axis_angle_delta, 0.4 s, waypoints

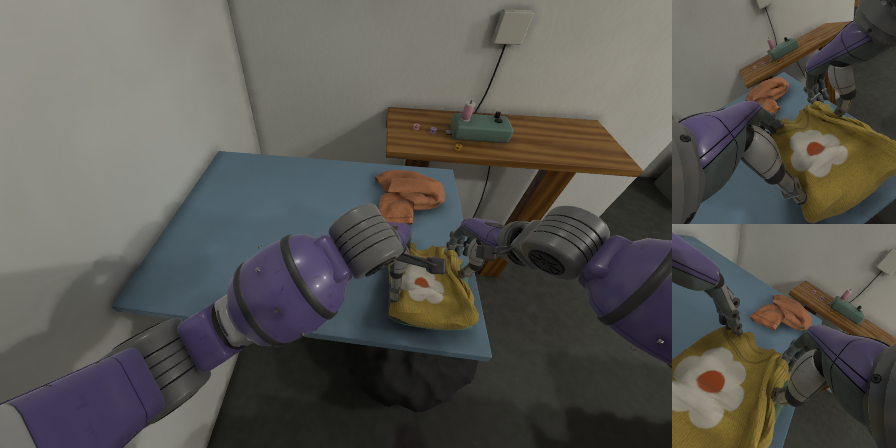R 513 -177 67, -2 14 -99, 99 14 0, 37, tips 15 21 124, 21 73 125, 4 73 125, -13 73 122. L 470 -63 82, -3 -21 -98, -99 15 0, 96, tips 15 10 124, 21 -104 125, 4 -104 125, -12 -105 122. Base. Head 8 48. Camera 152 11 544, 66 9 -74, 14 -99 0

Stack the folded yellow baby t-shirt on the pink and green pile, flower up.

right position: 0.0 0.0 -0.2; rotation: -0.77 -0.63 -0.09 0.1; thumb: 0.0 0.0 0.0; index: 0.0 0.0 0.0; middle: 0.0 0.0 0.0; ring: 0.0 0.0 0.0
left position: 0.0 -0.5 -1.2; rotation: 0.15 -0.63 0.76 0.1; thumb: 0.0 0.0 0.0; index: 0.0 0.0 0.0; middle: 0.0 0.0 0.0; ring: 0.0 0.0 0.0
base: 0.0 0.0 0.0
